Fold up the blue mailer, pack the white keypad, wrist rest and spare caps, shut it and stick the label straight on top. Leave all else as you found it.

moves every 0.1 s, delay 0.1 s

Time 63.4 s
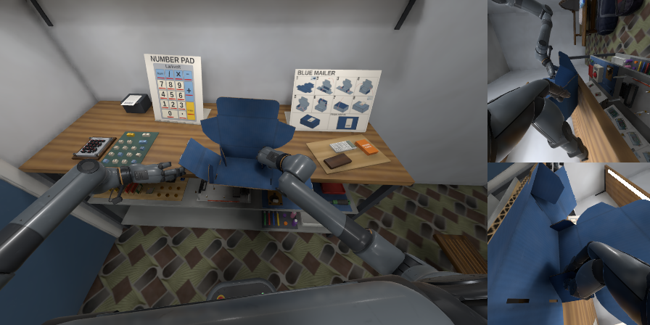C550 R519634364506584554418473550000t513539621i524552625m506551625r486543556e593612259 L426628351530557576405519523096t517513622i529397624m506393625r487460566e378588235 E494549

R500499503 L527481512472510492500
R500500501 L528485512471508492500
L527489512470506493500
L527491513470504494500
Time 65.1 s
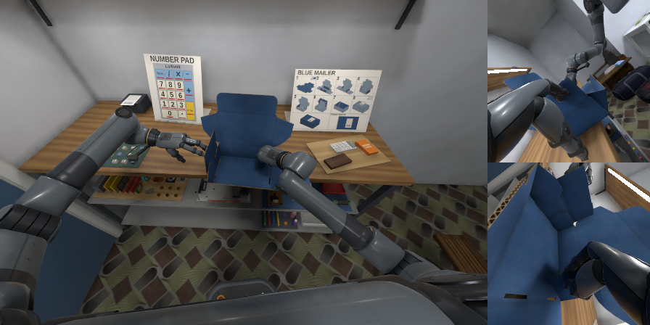C550 R519633365505585553418474550000t513539621i524551625m506552626r486543556e593611261 L448618358554584507416553508096t517513622i529394623m506393625r487460566e390582275 E494549

L500500500
hold
hold
Li501495498
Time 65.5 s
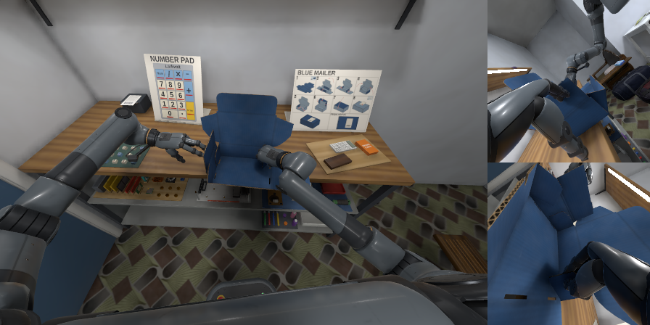C550 R519633365505585553418474550000t513539621i524551625m506552626r486543556e593611261 L448618358554584507416553508096t517513622i529396624m506393625r487460566e390582275 E494549

hold
Li501494498
hold
Li501495498
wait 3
Ri499485493 Li500499499
hold
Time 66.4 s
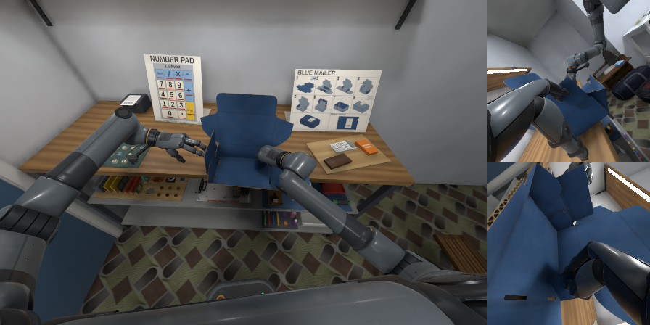C550 R519633365505585553418474550000t513539621i524551625m506552626r486543556e593611261 L448618358554584507416553508096t517513622i529392623m506393625r487460566e390582275 E494549

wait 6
Li501495498
hold
hold
hold
hold
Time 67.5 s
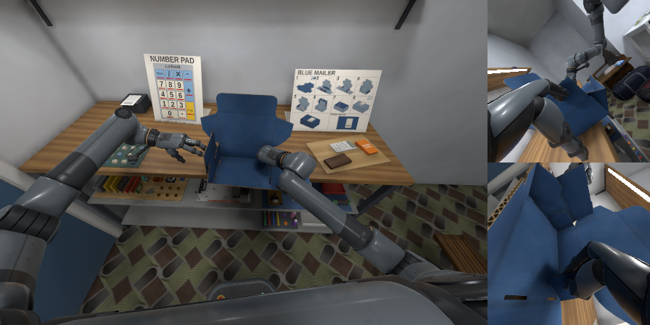C550 R519633365505585553418474550000t513539621i524551625m506552626r486543556e593611261 L448618358554584507416553508096t517513622i529394623m506393625r487460566e390582275 E494549

hold
Rt507526489i499486494m500482489
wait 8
Li500498498
hold
hold
hold
hold
Li501495497
Li501494497
Li501494497
Li501494497
Li501493496
hold
hold
hold
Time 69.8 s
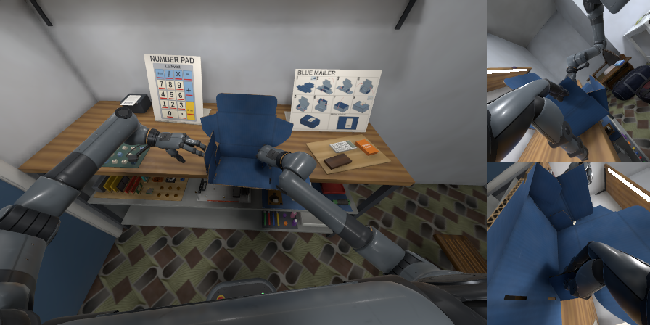C550 R519633365506585553418474550000t513539622i524551625m506552626r486543556e593611261 L448618358554584507416553508096t517513622i529392623m506393625r487460566e390582275 E494549

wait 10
R500504500 L505498499498494505500
R500507499 L509495498495488511500
R501509498 L511493495493485514500
R502511499 L513492494493483516500
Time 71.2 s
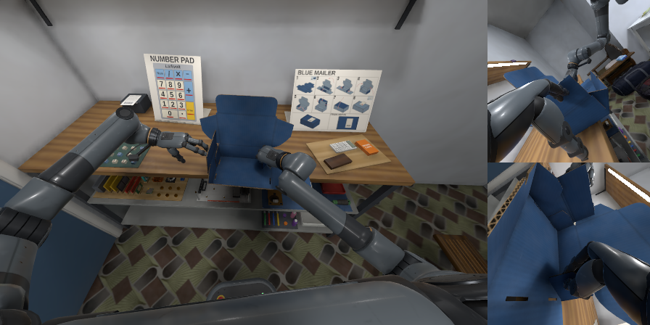C550 R519634365506584553418474550000t513539622i524551625m506552626r486543556e593611260 L450618358546588508411546499096t517513622i529392622m506393625r487460566e387580272 E494549

R502513499 L512493493494481514500
R502515499 L511496491495478511500
Ri499484492m500483490 L509500488496475506500e483476480
L509503486499474502500
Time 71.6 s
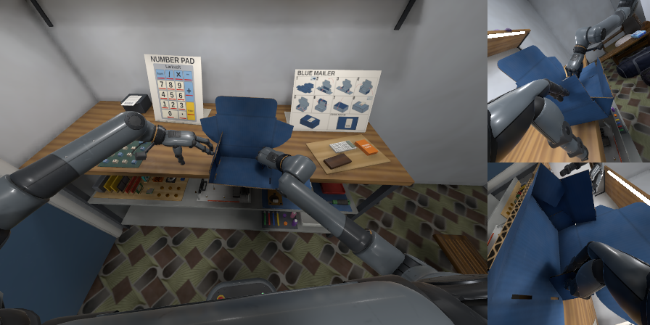C550 R519634365505583555418472550000t512539621i524551625m506552626r486543556e593612259 L453615355524597509408526469096t517513622i529392623m506393625r487460566e380570267 E494549

L509505485500475500500
L510506485500476499500
L512507486502478498500e497523477
L512509487506480496500e504547472
